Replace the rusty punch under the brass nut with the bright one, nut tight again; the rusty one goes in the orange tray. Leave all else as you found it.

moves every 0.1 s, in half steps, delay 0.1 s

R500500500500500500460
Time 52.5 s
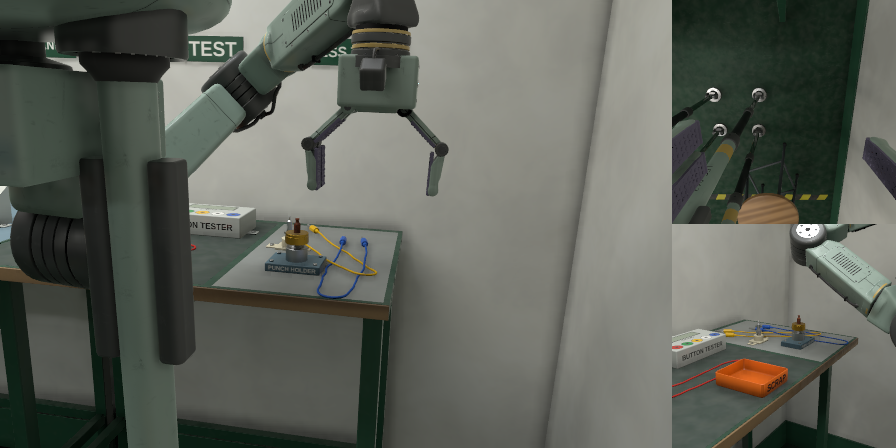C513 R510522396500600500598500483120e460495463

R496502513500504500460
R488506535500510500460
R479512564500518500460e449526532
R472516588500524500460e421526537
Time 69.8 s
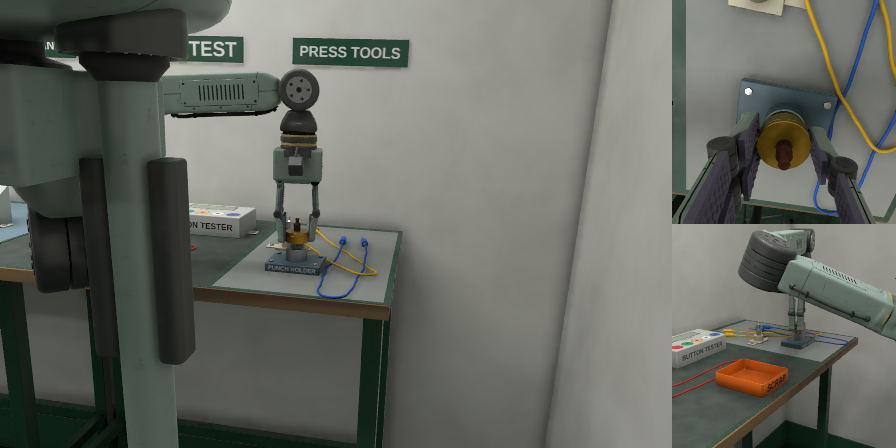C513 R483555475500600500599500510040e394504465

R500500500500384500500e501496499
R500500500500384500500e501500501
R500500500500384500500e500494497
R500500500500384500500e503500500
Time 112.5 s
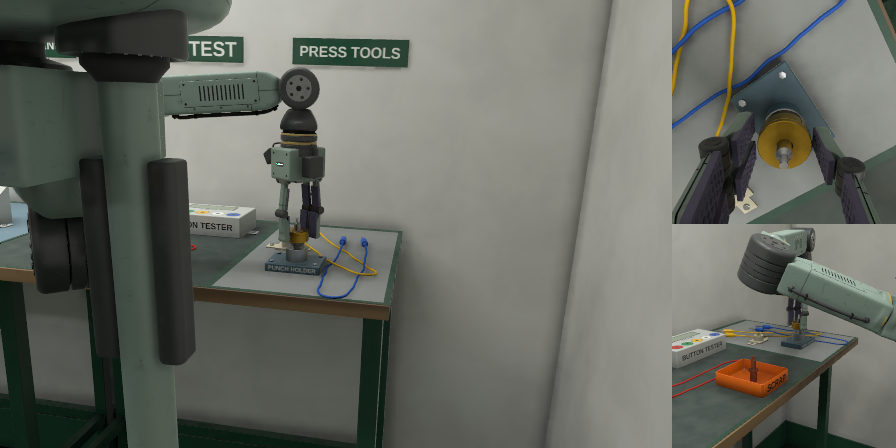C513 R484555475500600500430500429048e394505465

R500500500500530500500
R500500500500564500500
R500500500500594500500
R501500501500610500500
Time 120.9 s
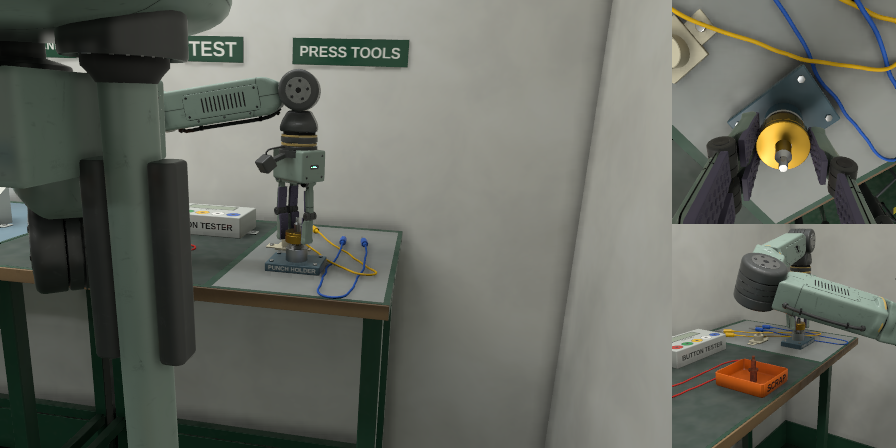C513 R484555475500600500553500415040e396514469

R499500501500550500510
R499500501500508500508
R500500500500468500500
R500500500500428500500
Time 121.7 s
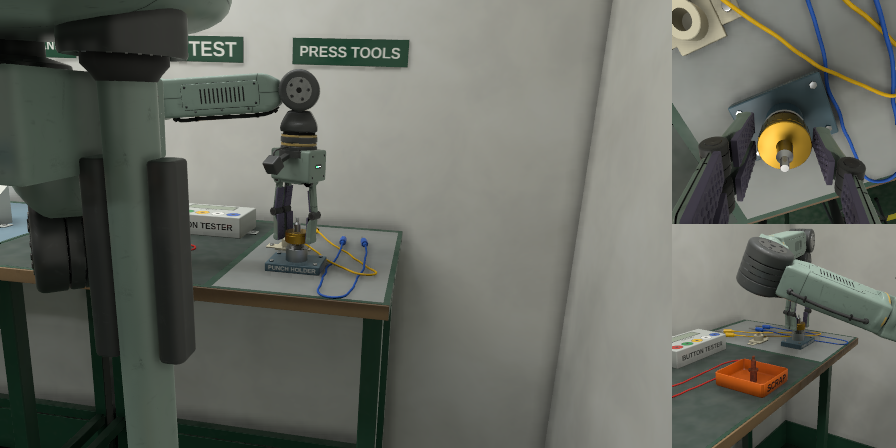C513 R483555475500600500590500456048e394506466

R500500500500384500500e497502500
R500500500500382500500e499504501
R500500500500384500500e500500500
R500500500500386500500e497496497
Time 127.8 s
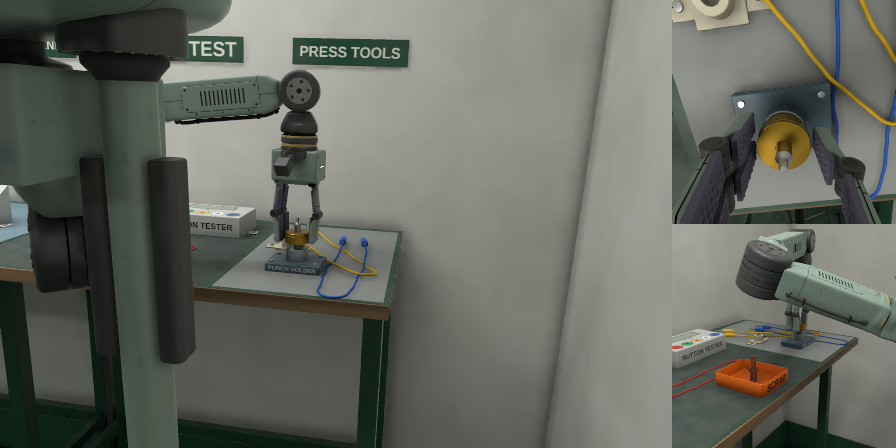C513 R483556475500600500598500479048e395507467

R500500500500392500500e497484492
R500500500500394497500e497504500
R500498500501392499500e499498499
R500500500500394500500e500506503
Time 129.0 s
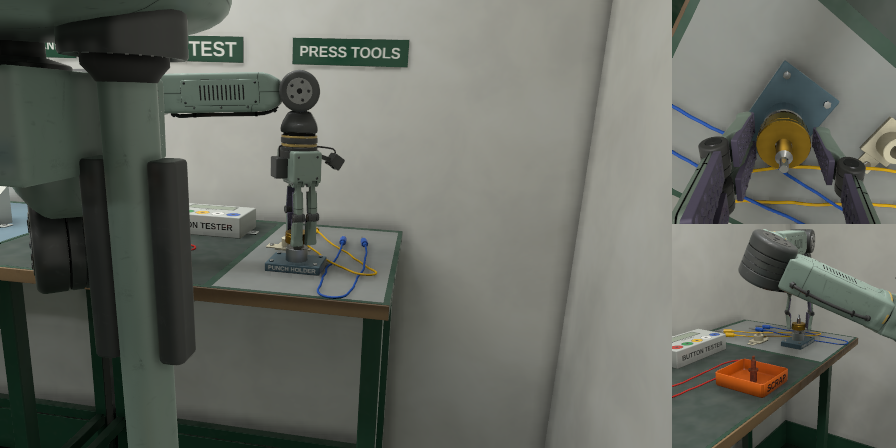C513 R483555475500600500440500580048e394503465

R500500500500394500500e500496497
R500500500500394500500e499504501
R500500500500392500500e500494497
R500500500500392500500e500504503
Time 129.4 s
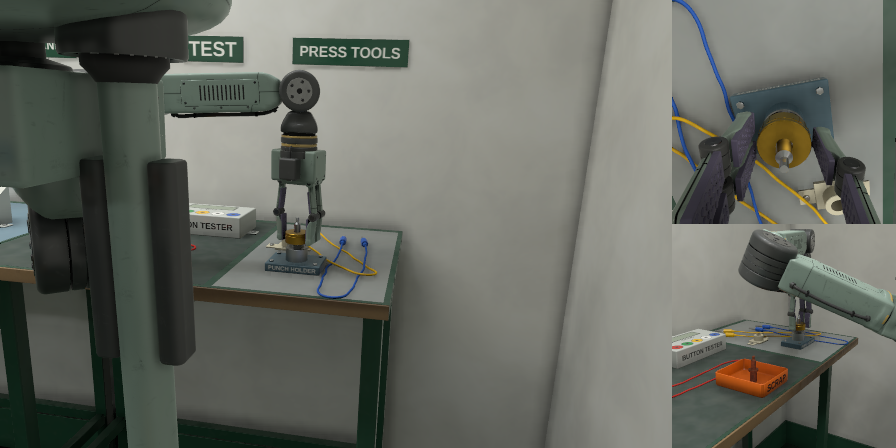C513 R483556475500600500401500517048e394503465

R500500500500392500500e501496499
R500500500500392500500e500506503
R500500500500400500500e497496497
R500500500500436500500
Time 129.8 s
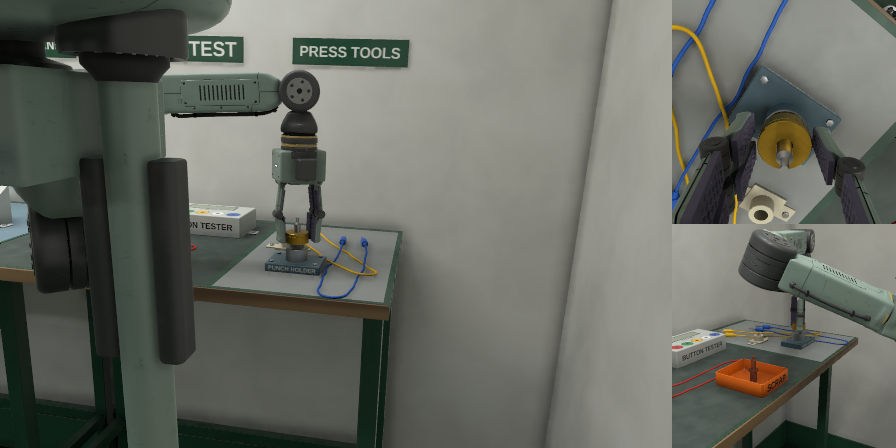C513 R483556475500600500418500443048e394503465

R500500500500476500500
hold
hold
R500500500500512500482
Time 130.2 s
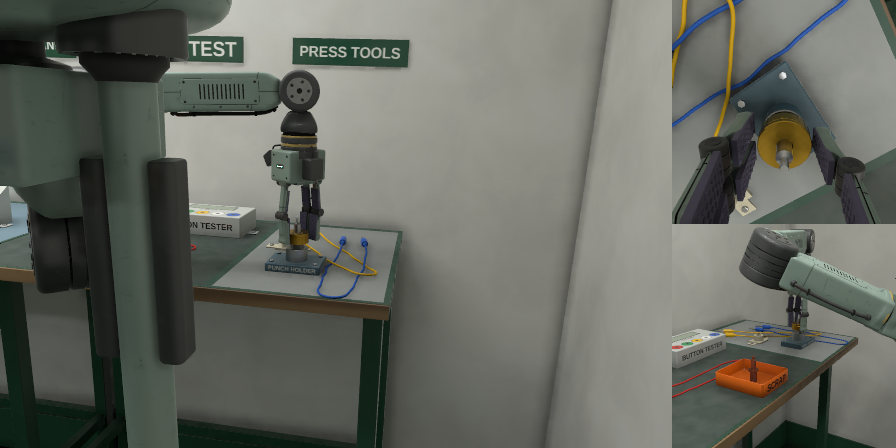C513 R484556475500600500430500428048e394502464

R500500500500530500500
R500500500500564500500
R500500500500594500500e503544520
R501500501500610500500
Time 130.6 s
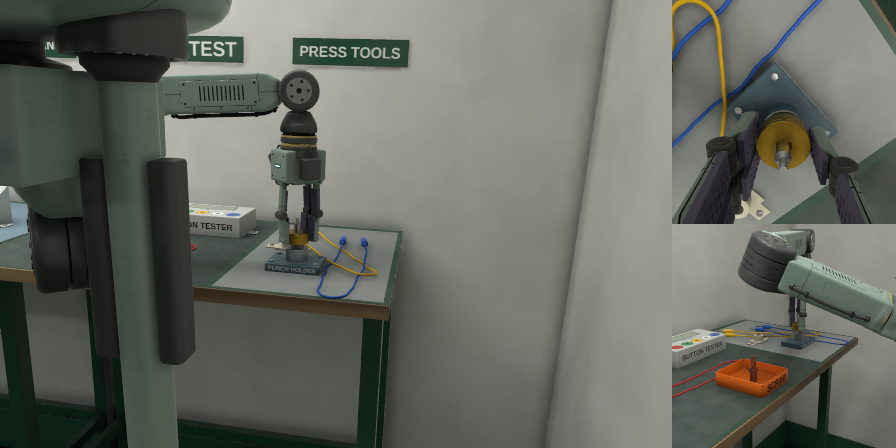C513 R483556475500600500416500446041e394505465

R501500501500616500500
R501500501501614499500e501512504
R501500501501614499500
R501500501500614500500e499498499
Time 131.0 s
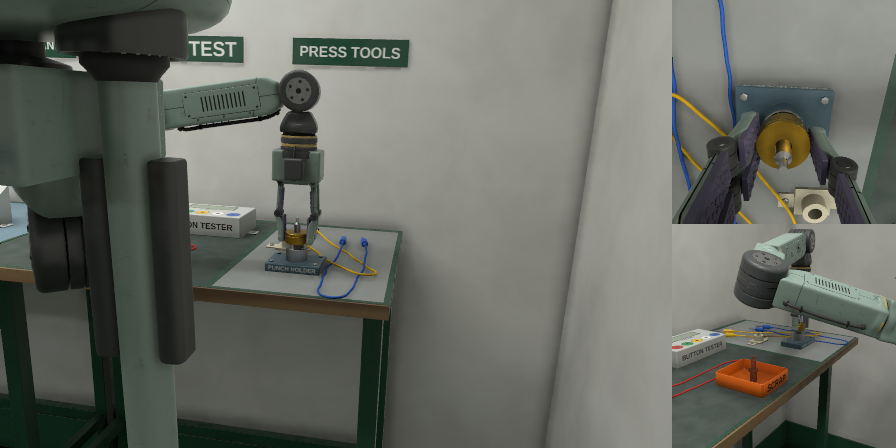C513 R483556475500600500403500523040e395512469

R501500501500614500500e501504501
R501500501500612500500e497492497
R501500501500614500500e499502501
R500500500500616500500e497492497
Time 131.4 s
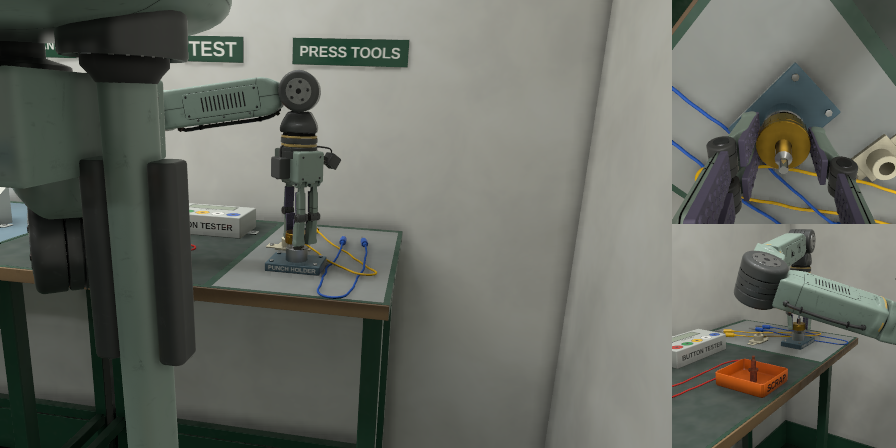C513 R483556475500600500459500591040e395512469

R500500500499616499500e500504500
R500500500500614500500e500500500
R500500500500616500500e501504501
R500500500500614500500e501496499
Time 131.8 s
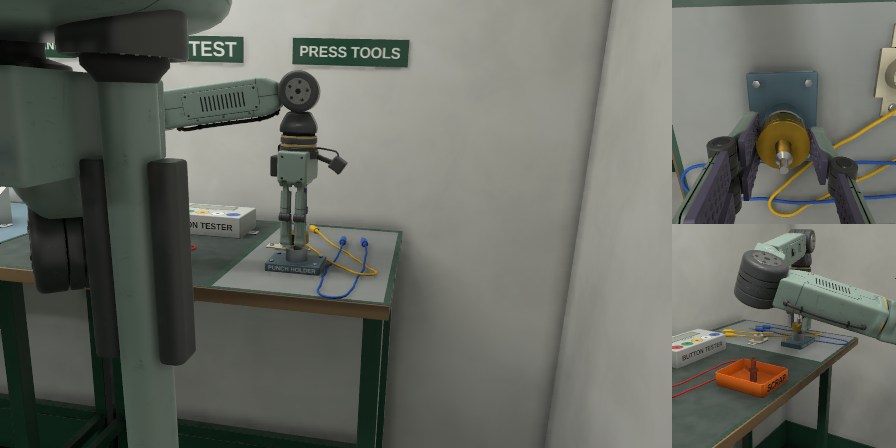C513 R483556475500600500540500592040e395513469

R500500500500614500500e500500500
R500500500500616500500e500492497
R500500500500614500500e500500500
R500500500500606500500
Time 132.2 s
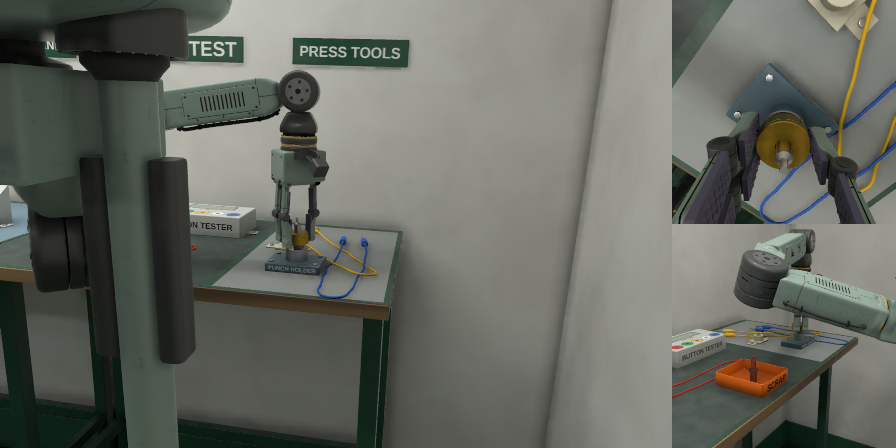C513 R484556475500600500590500544040e395512469

R500500500500592500500e501496499
R500500500500580500500
R500500500500570500500e501504501
R500500500500564500500e503506503
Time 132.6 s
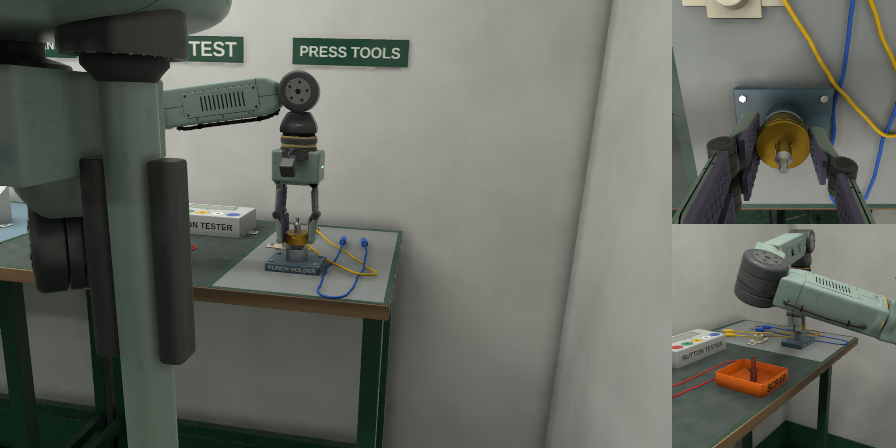C513 R484556475500600500597500476040e395513469

R500500500500560500500e499488496
R500500500500558500500
R499500501500558500500
R499500501500558500500e503516506
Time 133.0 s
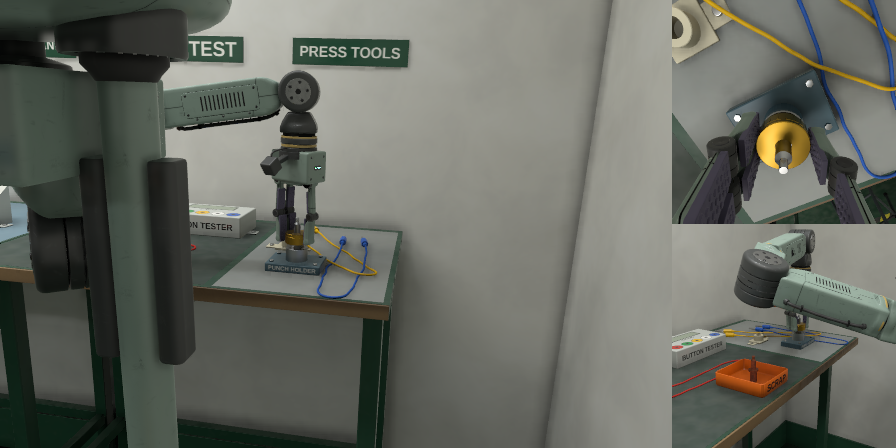C513 R484556475500600500574500433040e395514469

R500500500500558500500
R500500500500558500500
R500500500500492500500
hold
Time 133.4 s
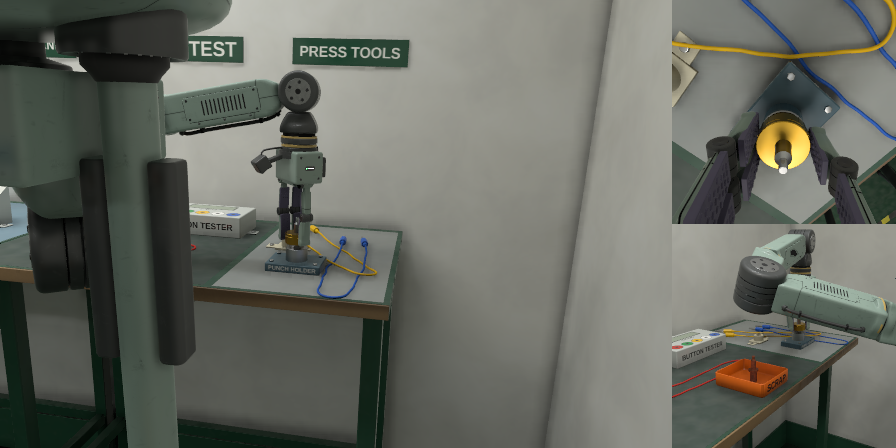C513 R484556475500600500547500412041e396516470

hold
hold
hold
R500500500500506500500
R500500500500514500500
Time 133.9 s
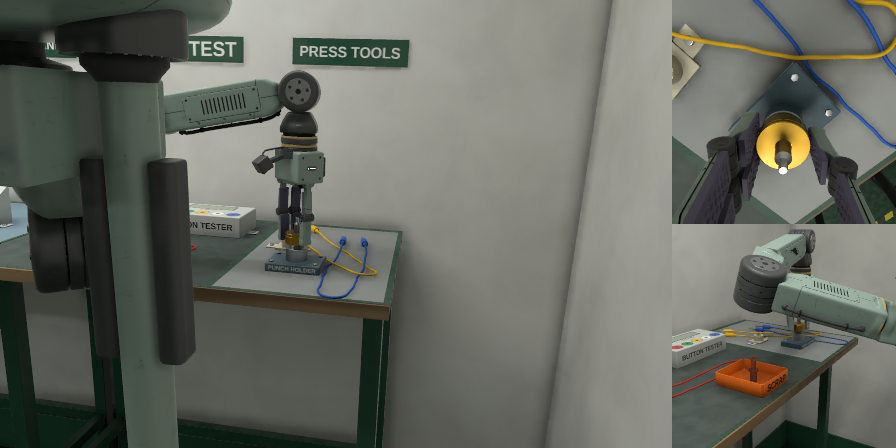C513 R484556475500600500557500418040e396515470

R500500500500522500500
R500500500500524500500
R500500500500516500500
hold
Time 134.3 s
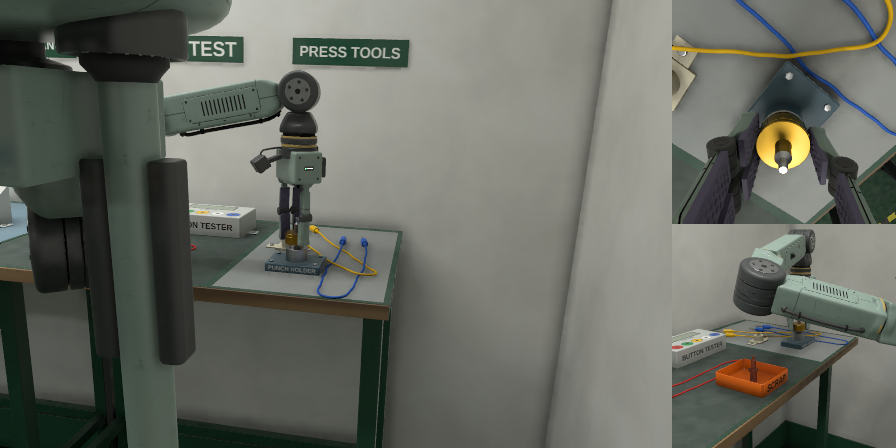C513 R483556475500600500547500412040e396516470

hold
R501500501500514500500
R501500501500524500500
R501500501500520500500
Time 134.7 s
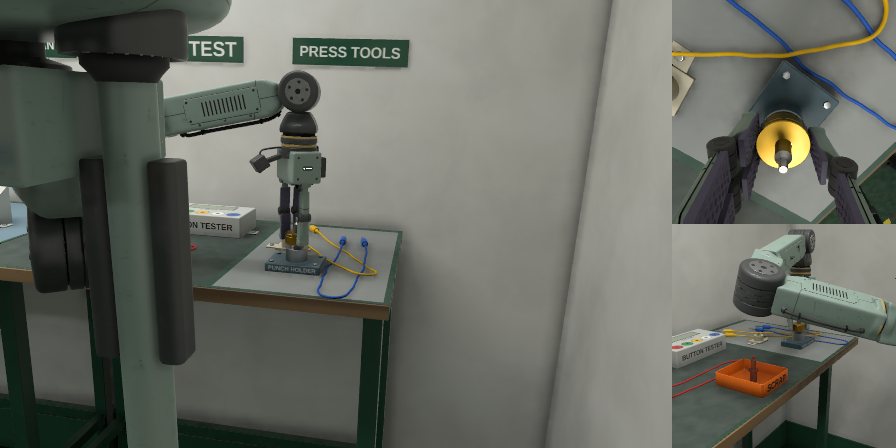C513 R483556475500600499541500409040e396517470

hold
hold
R500500500500500500500
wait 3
R500500500500500500520
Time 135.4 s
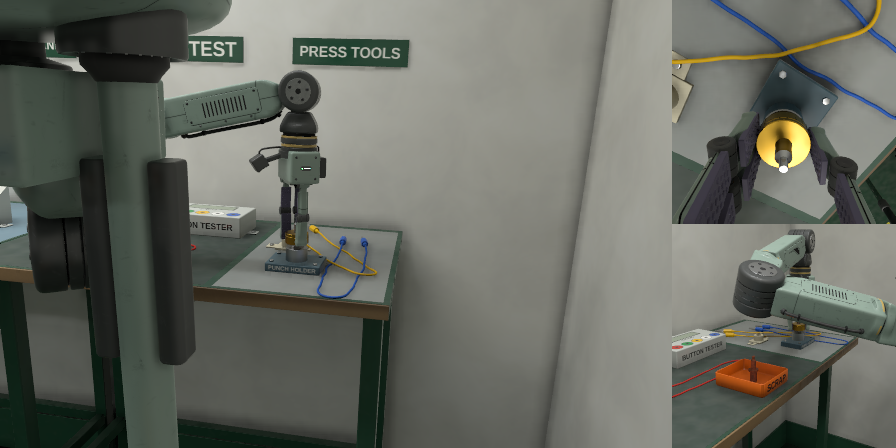C513 R483556475499600499536500407040e396518471

hold
hold
hold
hold
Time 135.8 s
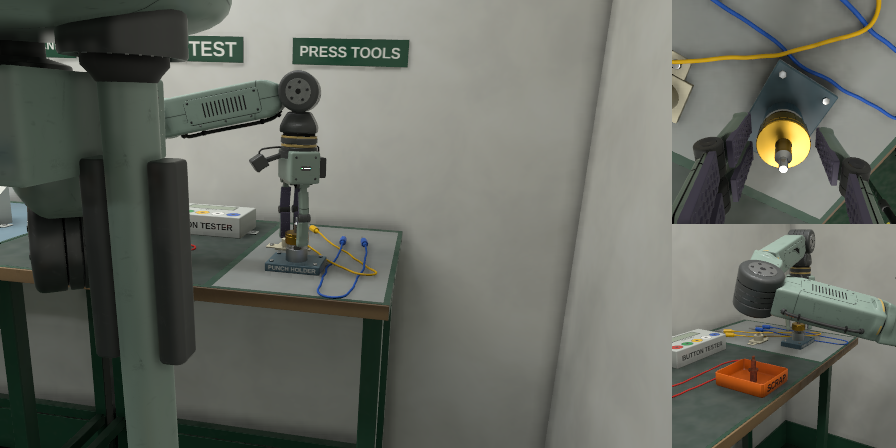C513 R483556475499600499536500407058e396518471

hold
R500498500500500500530
R501478501501502499500e496468490
R501452501e498442482
R501418499e505434480
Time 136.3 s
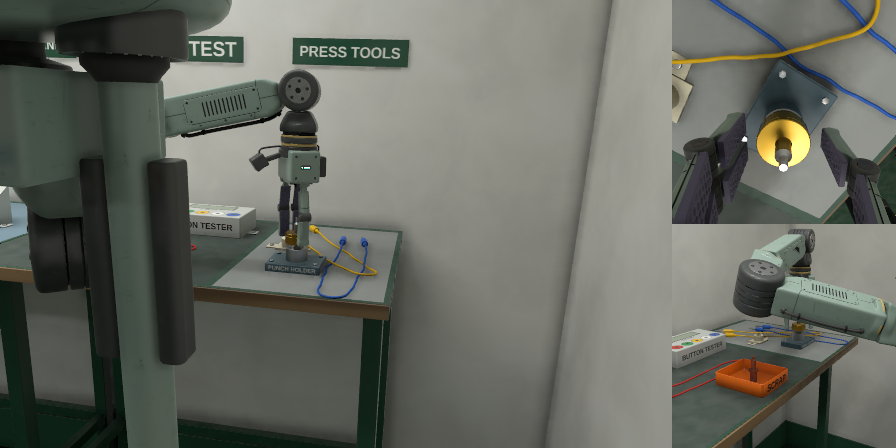C513 R483554475500600499536500407065e396516470

R501398499e515442484
R500404500
R500428500
R500462500
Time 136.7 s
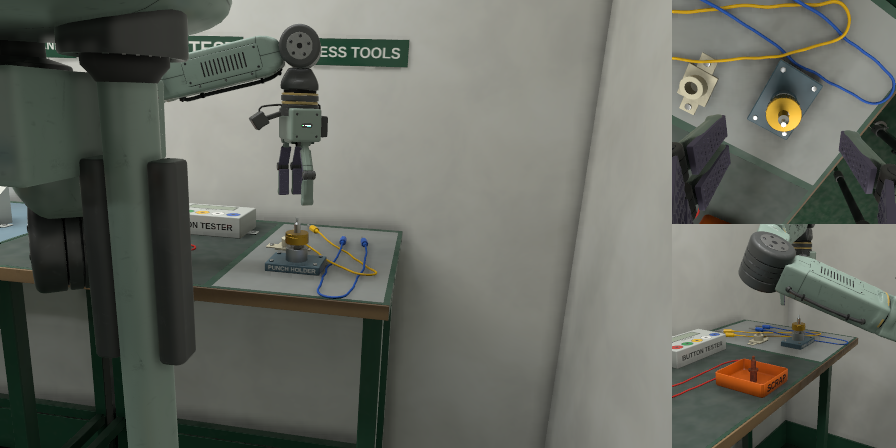C513 R484536475500600500535500406090e398503467

R500486500
R500498500
hold
hold
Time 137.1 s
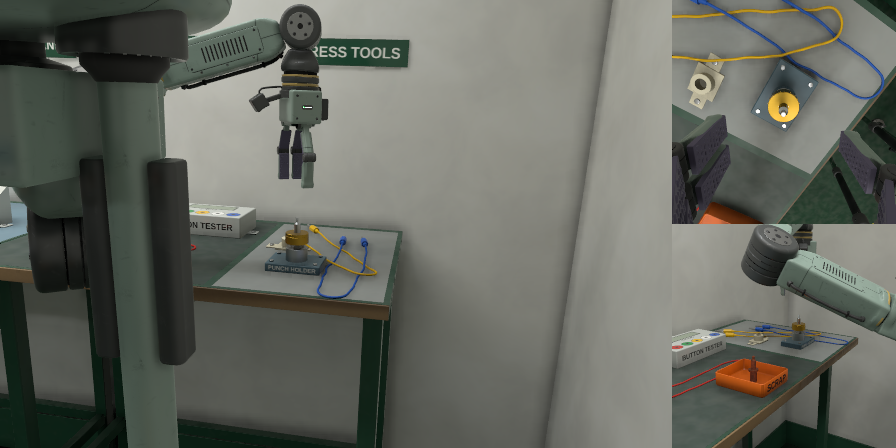C513 R484531475500600500535500406090e399501466

hold
hold
hold
hold
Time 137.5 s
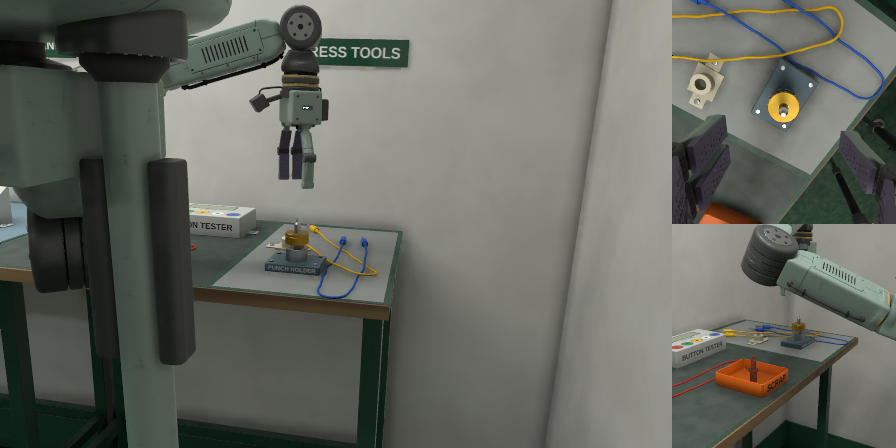C513 R484531475500600500535500406090e399501466

hold
hold
hold
hold
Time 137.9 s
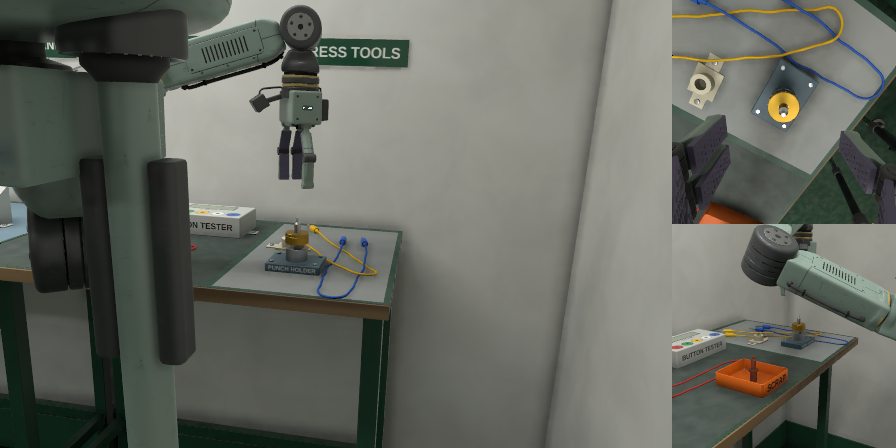C513 R484531475500600500535500406090e399501466

done
